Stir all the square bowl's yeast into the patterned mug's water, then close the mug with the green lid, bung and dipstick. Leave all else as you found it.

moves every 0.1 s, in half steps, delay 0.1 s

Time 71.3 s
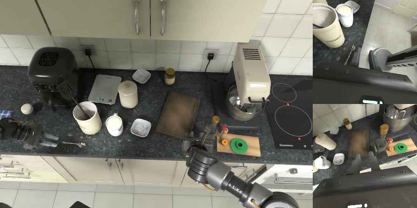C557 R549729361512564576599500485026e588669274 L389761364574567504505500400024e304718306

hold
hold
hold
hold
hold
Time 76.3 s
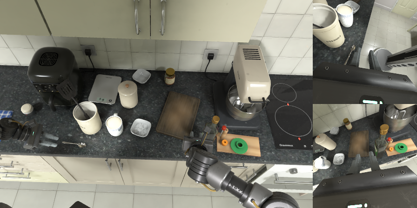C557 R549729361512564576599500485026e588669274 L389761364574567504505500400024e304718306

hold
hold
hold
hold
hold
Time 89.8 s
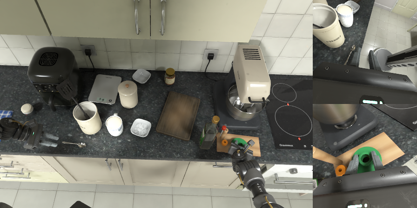C557 R620793378533562572591500458038e607722272 L389761364574567503505500400024e304718306

R442446417500482500500e525476405
R435446414500480500500
R434450412500478500500
R435450414500478500500
R434452419500478500500
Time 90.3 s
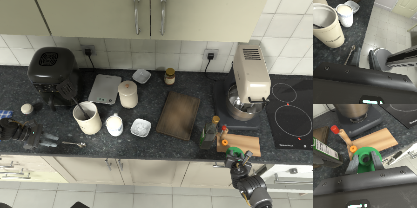C557 R605781358521561576596500473038e612720248 L389761364574567504505500400024e304718306

R427456429500478500500
R421462443500478500500
R415468459498478501500
R408474476498478501500
R402480490500478500500
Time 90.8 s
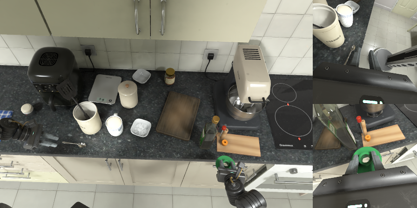C557 R586772345508562578600500491038e613721237 L389761364574567504505500400024e304718306

R393484508500478500500e498470550
R390490521500480500500e495458576
R384494532500480500500
R383498535500480500500
R382498536499478503500
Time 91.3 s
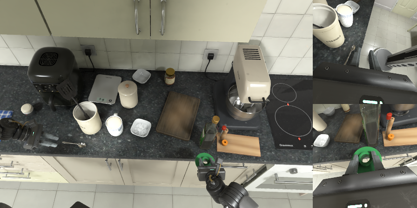C557 R562770349496561579600499506038e612714250 L389761364574567504505500400024e304718306

R384498537501478502500
R383498535500478500500e458466614
R383496535500480500500e451466613
R382496536500480500500e443468610
R383496535500480500500e437476604
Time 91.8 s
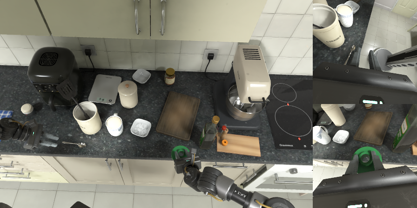C557 R530769358480562576597500525038e600705283 L389761364574567504505500400024e304718306

R383496535500478500500e434480597
R385496534500478500500e430484590
R383498535500478500500e428488584
R385498534500480500500e425492579
R383496535501480502500e422496574
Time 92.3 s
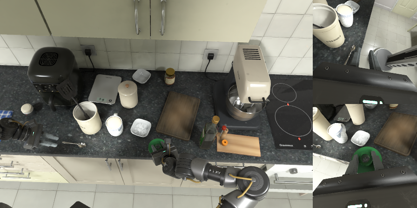C557 R502769367467562571591499542038e583701305 L389761364574567504505500400024e304718306

R383496535501480502500e423500566
R387498538500480500500e424502559
R391500542500478500500e426510554
R402500555500480500500e432516547
R412504565501480502500e436524542
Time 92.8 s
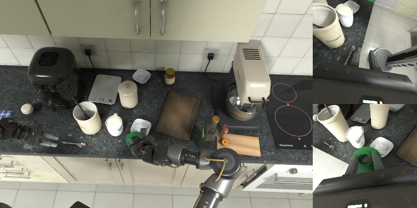C557 R475769378455562564582500557038e564702320 L389761364574567504505500400024e304718306

R421506575501480502500
R432506575503482501500
R451506560502486499500
R469504542500490500500
R486500520
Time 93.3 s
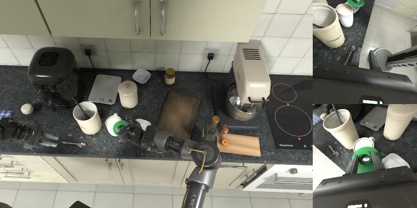C557 R460770392447562558574500567038e552707327 L389761364574567504505500400024e304718306

hold
hold
hold
hold
hold
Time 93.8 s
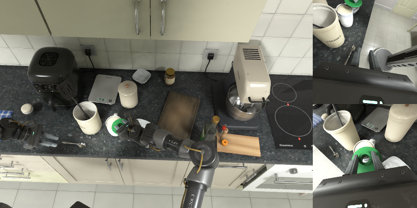C557 R459770394446562558573500568038e550708328 L389761364574567504505500400024e304718306

hold
hold
hold
hold
hold
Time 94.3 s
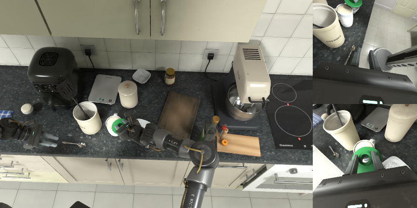C557 R459770394446562558573500568038e550708328 L389761364574567504505500400024e304718306

hold
hold
hold
hold
hold
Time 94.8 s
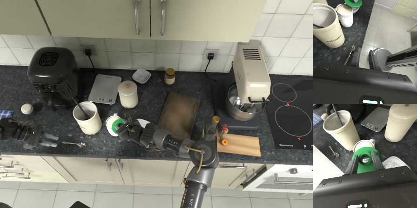C557 R459770394446562558573500568038e550708328 L389761364574567504505500400024e304718306

hold
hold
hold
R494500505
R485502514
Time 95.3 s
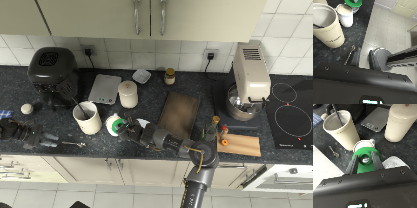C557 R459770394446562558573500568038e550708328 L389761364574567504505500400024e304718306

R470506526
R460510537
R451512542
R455512540
R470514526503500501500
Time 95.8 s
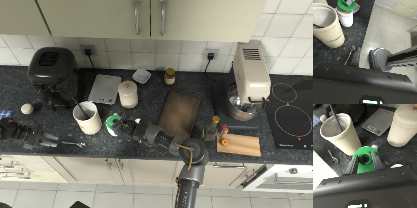C557 R450772402446562557573500568038e541711331 L389761364574567504505500400024e304718306

R489518510
R500518500
R504518498
R502520499
R502524499
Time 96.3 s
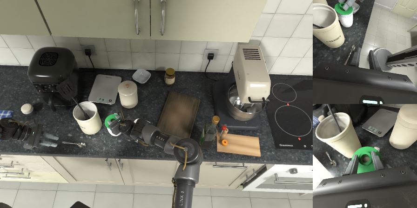C557 R448776404446561558573500568038e537715333 L389761364574567504505500400024e304718306

R500528500
R500534500
R501538502
R503540501
hold
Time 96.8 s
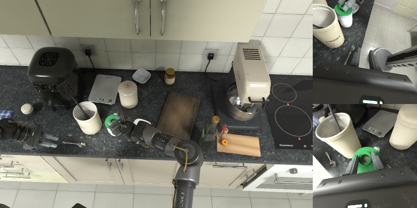C557 R448776404445558560573499568038e537717333 L389760363574567504505500400024e304718306

hold
hold
hold
hold
hold
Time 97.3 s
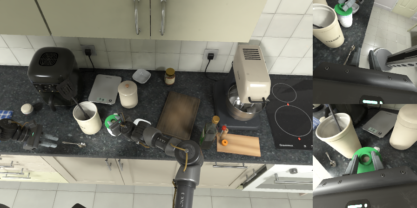C557 R448776404445558560573499568038e538717333 L389761363574567504505500400024e304718306

hold
hold
hold
hold
hold
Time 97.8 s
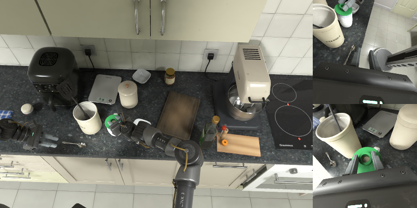C557 R448776404445558560573499568038e538717333 L389760363574567504505500400024e304718306

hold
hold
hold
hold
hold
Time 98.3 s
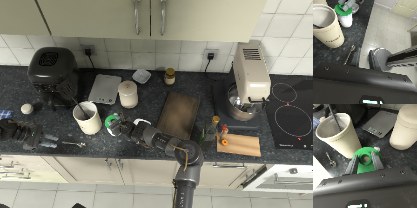C557 R448776404445558560573499568038e538717333 L389760363574567504505500400024e304718306

hold
hold
hold
hold
hold
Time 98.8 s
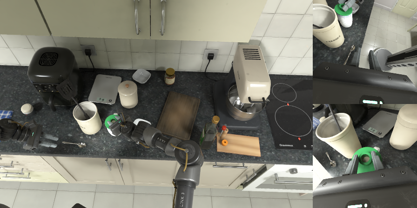C557 R448776404445558560573499568038e538717333 L389760363574567504505500400024e304718306

hold
hold
hold
hold
hold
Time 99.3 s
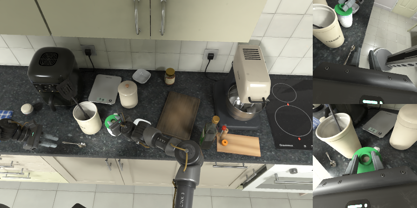C557 R448776404445558560573499568038e538717333 L389760363574567504505500400024e304718306

R501544502
R501548502
R501550502
R503554501
hold
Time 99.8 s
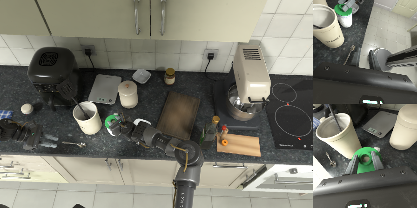C557 R448776404444557560573499568038e538717333 L389760363574567504505500400024e304718306

hold
hold
hold
hold
hold
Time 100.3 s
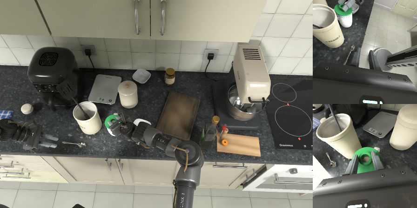C557 R448776404444557560573499568038e538718333 L389760363574567504505500400024e304718306

hold
hold
hold
hold
hold
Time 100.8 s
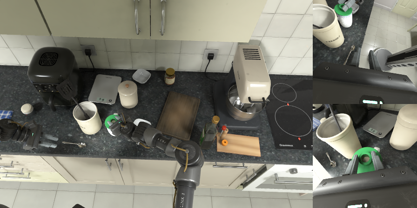C557 R448776404444557560573499568038e538718333 L389760363574567504505500400024e304718306

hold
hold
hold
hold
hold
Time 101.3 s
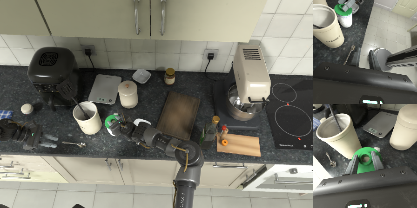C557 R448776404444557560573499568038e538718333 L389760363574567504505500400024e304718306

hold
hold
R501536502493500495500e487502504
R501518502496500497500e496492500
R501512502499500498500e496496502
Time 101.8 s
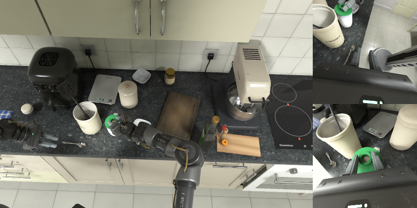C557 R448776404444557560573499568038e538717333 L389760363574567504505500400024e304718306

R501508502499500498520
R501506502
hold
hold
R501498497
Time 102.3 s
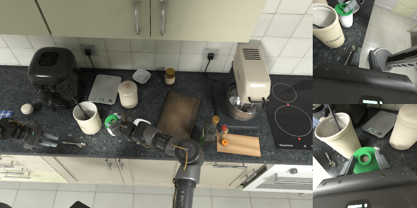C557 R448777404445557560573499568058e538717333 L389761364574567504505500400024e304718306

R508492489
R519484480
R537476466
R554474456500502500500
R576486445500504500500
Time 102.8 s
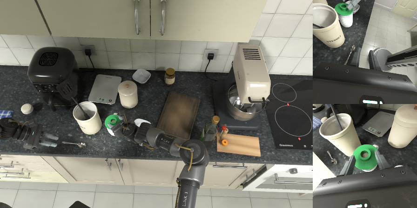C557 R452774400445557560573499568058e543714331 L389761364574567504505500400024e304718306

R592502442500506500500
R600514440498508501500e593498459
R602516441498508501500e593500452
R602514439497508499500e592502446
R603516438499506498500e593506439
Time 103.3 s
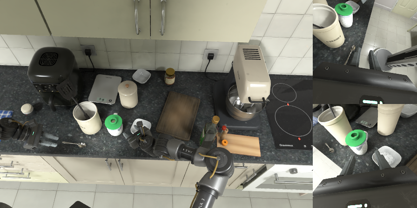C557 R477775384449558564578499563058e569712319 L389761364574567503505500400024e304718306

R601514437500506500500e590508434
R601514437500508500500
R601514437498508501500
R601514437497508499497
R600516435497506499500
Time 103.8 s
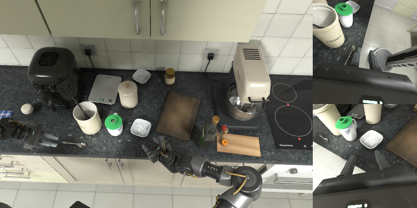C557 R500777370452558566581500559058e587714305 L389761364574567504505500400024e304717306

R600514435499506498500e574518397
R600514435500508500500e567516391
R598512436500508500500
R597514435498508501500
R598514436498508501500
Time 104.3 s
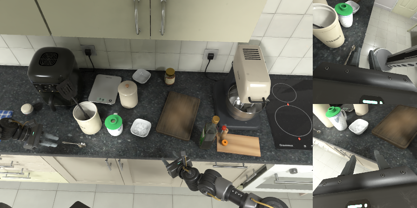C557 R524781355457559569585500553055e604718279 L389761364574567504505500400024e304718306

R598514441499508498500
R600514449499506498500
R599512469500506500500
R599512489498508501500
R599510516497508499500
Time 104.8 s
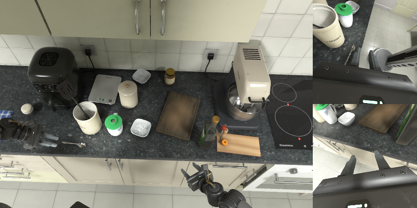C557 R550784343462559571588500548055e613724245 L389761364574567504505500400024e304718306

R600510536499508498500
R600510554500508500500
R600510563500508500500e499492525 Le500502500
R600508567500508500500e498488537
R600506567499508498500
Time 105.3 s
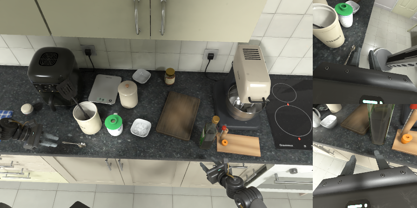C557 R574786355466560573591500542055e613723247 L389761364574567504505500400024e304718306

R600508567499508498500
R597508566499508498500
R594510565499508498500
R587508560500508500500
R569506544500506500500
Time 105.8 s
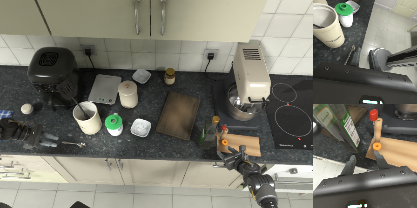C557 R596788369470561574593500537055e611723257 L389761364574567504505500400024e304718306

R545504529500506500500
R522500514
hold
hold
hold
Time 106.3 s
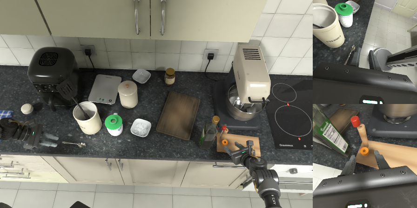C557 R604789375473560575594500534055e610723264 L389761364574567504505500400024e304718306

hold
hold
hold
hold
hold
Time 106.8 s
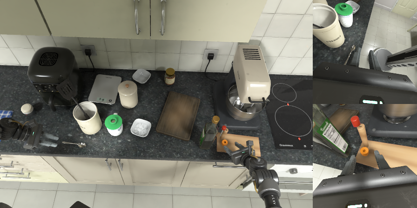C557 R604789375473560575594500534055e610723264 L389761364574567504505500400024e304718306

hold
hold
hold
hold
hold
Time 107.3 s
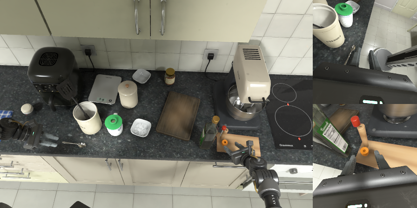C557 R604789375473560575594500534055e610723264 L389761364574567504505500400024e304718306

hold
hold
hold
hold
R493510512
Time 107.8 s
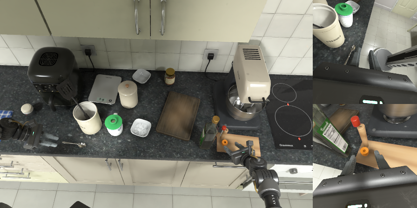C557 R604789375473560575594500534055e610723264 L389761364574567504505500400024e304718306

R486522527
R482532540499498498500
R482534545
R485528537
R491518522
